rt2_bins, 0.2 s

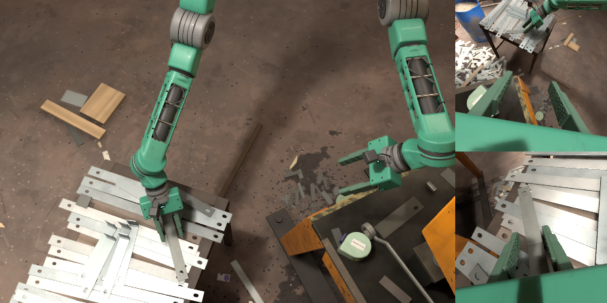R 563 -364 462, 66 19 -73, 27 -96 0, 42. L 507 85 736, -3 -71 -71, -99 9 -5, 70. Base. Camera 994 -142 1895, -44 -4 -90, 1 100 -5

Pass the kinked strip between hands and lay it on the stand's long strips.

0 121 126 150 128 128 128 69 128 128 128 128 128 128 83 128 128 128
